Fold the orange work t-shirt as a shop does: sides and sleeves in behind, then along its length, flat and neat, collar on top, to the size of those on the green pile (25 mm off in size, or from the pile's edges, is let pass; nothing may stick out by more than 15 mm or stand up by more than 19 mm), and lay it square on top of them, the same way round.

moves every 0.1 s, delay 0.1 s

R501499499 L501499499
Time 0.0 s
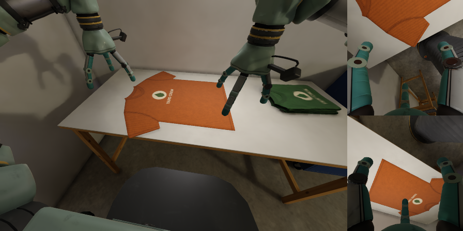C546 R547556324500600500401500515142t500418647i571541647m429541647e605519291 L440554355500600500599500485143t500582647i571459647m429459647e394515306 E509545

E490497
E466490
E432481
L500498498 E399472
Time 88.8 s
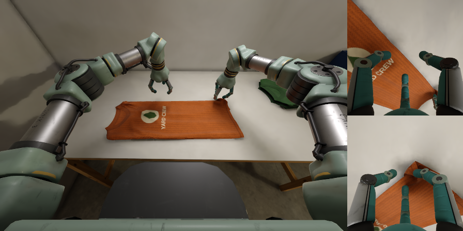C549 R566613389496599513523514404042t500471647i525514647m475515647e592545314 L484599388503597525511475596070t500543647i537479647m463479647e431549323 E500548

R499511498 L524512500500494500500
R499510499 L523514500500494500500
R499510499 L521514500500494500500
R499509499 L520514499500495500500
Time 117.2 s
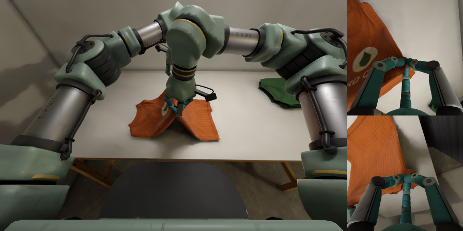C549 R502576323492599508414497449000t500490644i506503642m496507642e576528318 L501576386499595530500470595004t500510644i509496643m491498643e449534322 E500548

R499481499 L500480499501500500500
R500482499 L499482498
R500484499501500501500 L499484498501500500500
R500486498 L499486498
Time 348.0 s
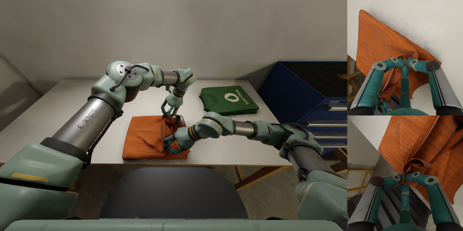C549 R492626314433574505574567505004t500490644i509503642m492505643e600590301 L490626365462592495546523585002t500511644i508496643m494496642e462547322 E500548

hold
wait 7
R502500498500500501500 L502500499
R505501498500500502500 L504501499
R507503497500500503500 L507503499
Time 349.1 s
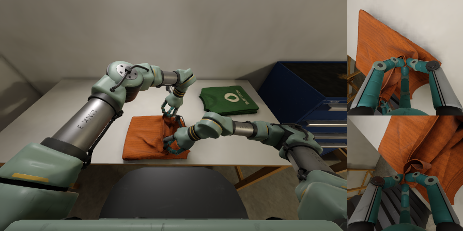C549 R492626314433574505574567505004t500490644i509503642m492505643e600590301 L490626365462592495546523585002t500511644i508496643m494496642e462548322 E500548

R508504497500500503500 L508504500
R509506497500500503500 L508505500
R509506498500500504500 L508506500
R509507498500500504500 L507507500
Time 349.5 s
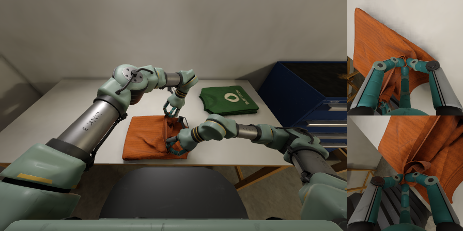C549 R494628313430572505572569505004t500490644i509503642m492505643e604592297 L493628365462592495546523585002t500511644i508496643m494496642e466550322 E500548

R508508498500500504500 L507507499
R507509498500500504500 L507508499
R507509499500500504500 L506508499
R506509498500500504500 L505509499
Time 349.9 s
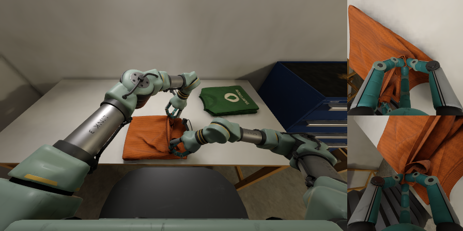C549 R497630313427568505569573505004t500490644i509503642m492505643e608594292 L496630365462592495546523585002t500511644i508496643m494496642e470553321 E500548

R505509499500500504500 L504509499
R503509498 L503508499
R502508499501499503500 L503507498
R502505498 L501504498
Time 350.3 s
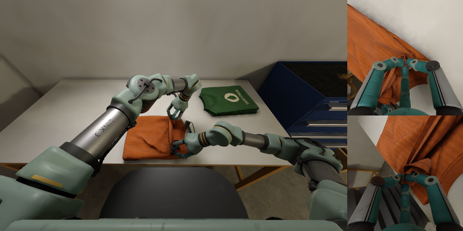C549 R499634313424565505565576505004t500490644i509503642m492505643e610596288 L497634366462592495546523585002t500511644i508496643m494496642e473557320 E500548

hold
R500500499500500500500
hold
hold
